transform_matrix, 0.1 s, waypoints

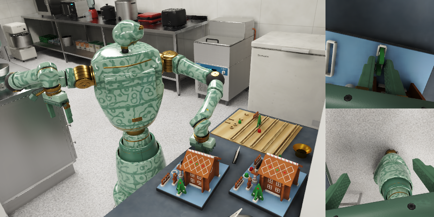R 360 -361 322, 0 0 -100, -76 -65 0, 110. L 550 238 54, -10 12 -99, 78 63 0, 17. Base. Camera 1494 -182 871, -86 22 -47, 29 95 -9
right matrix: 0.651 -0.759 0.001 0.360 -0.759 -0.651 -0.001 -0.361 0.002 0.000 -1.000 0.322; gripper: 0.110
left matrix: -0.621 0.778 -0.101 0.550 0.768 0.629 0.123 0.238 0.159 -0.001 -0.987 0.054; gripper: 0.017
base: 0.000 0.000 0.000

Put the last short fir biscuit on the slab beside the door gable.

right matrix: 0.651 -0.759 0.001 0.361 -0.759 -0.651 -0.002 -0.360 0.002 0.000 -1.000 0.323
left matrix: -0.618 0.778 -0.111 0.550 0.766 0.628 0.139 0.239 0.178 0.002 -0.984 0.066
base: -0.001 0.000 -0.001
